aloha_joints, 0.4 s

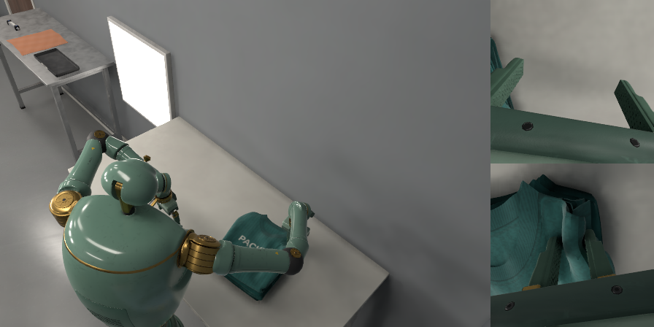R joints 54 59 -59 73 101 -95 -123, 483 -470 85, 1 0 -100, -30 -95 0, 29. L joints 103 21 -107 126 106 -86 104, 331 41 209, 10 -5 -99, 47 88 0, 109. Torso joints 384. Base. Camera -574 -545 1496, 70 21 -68, 33 -94 5
[1.796, 0.361, -1.875, 2.200, 1.853, -1.509, 1.807, 0.99, 0.946, 1.022, -1.030, 1.281, 1.754, -1.656, -2.145, 0.26, 0.384, 0.000, 0.000, 0.000]

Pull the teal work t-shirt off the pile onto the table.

[1.796, 0.361, -1.875, 2.200, 1.853, -1.509, 1.807, 0.99, 0.957, 1.030, -1.030, 1.299, 1.768, -1.678, -2.126, 0.22, 0.384, 0.000, 0.000, 0.001]
